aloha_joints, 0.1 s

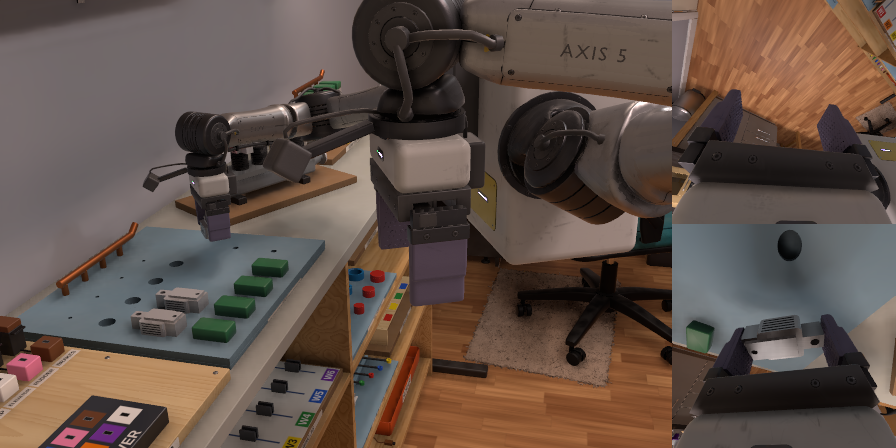R joints 56 60 -58 113 -104 98 35, 467 -324 991, 1 0 -100, 23 -97 0, 82. L joints 31 114 -10 128 120 -95 30, 283 440 1239, 0 0 -100, 0 -100 0, 94. Torso joints 530. Base. Camera 417 943 1476, -13 -92 -37, -99 16 -5
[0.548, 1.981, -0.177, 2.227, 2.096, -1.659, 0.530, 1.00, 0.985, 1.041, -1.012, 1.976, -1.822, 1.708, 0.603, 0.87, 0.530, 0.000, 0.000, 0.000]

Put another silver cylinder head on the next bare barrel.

[0.546, 1.981, -0.176, 2.226, 2.095, -1.659, 0.531, 1.00, 0.976, 1.091, -0.985, 1.976, -1.793, 1.712, 0.715, 0.76, 0.530, 0.000, 0.000, 0.000]
